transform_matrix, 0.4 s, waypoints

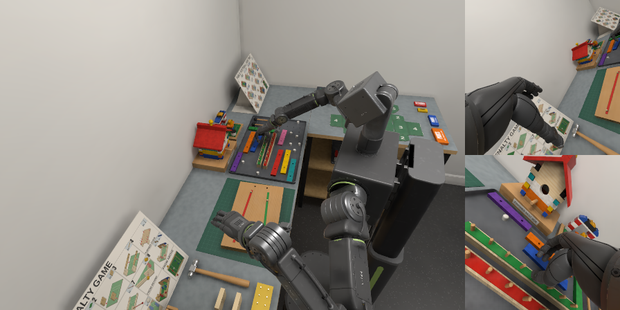R 566 -386 852, 0 1 -100, 98 20 0, 25, tips 13 21 104, 20 58 105, 5 59 105, -9 34 55, -18 33 50. L 331 401 1181, 32 -13 -94, -86 37 -34, 81, tips 13 10 103, 18 -89 104, 3 -90 105, -11 -90 102, -24 -88 86. Base. Camera 90 776 1845, 38 -65 -66, -89 -46 -7
right matrix: -0.200 0.980 -0.003 0.566 0.980 0.200 0.005 -0.386 0.006 -0.002 -1.000 0.852; gripper: 0.025; thumb: 0.013 0.021 0.104; index: 0.020 0.058 0.105; middle: 0.005 0.059 0.105; ring: -0.009 0.034 0.055; little: -0.018 0.033 0.050
left matrix: -0.390 -0.865 0.317 0.331 -0.921 0.366 -0.133 0.401 -0.001 -0.344 -0.939 1.181; gripper: 0.081; thumb: 0.013 0.010 0.103; index: 0.018 -0.089 0.104; middle: 0.003 -0.090 0.105; ring: -0.011 -0.090 0.102; little: -0.024 -0.088 0.086
base: 0.000 0.000 0.000

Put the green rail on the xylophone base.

right matrix: -0.199 0.980 0.001 0.566 0.980 0.199 0.004 -0.386 0.004 0.002 -1.000 0.846; gripper: 0.029; thumb: 0.013 0.019 0.104; index: 0.020 0.060 0.105; middle: 0.005 0.060 0.105
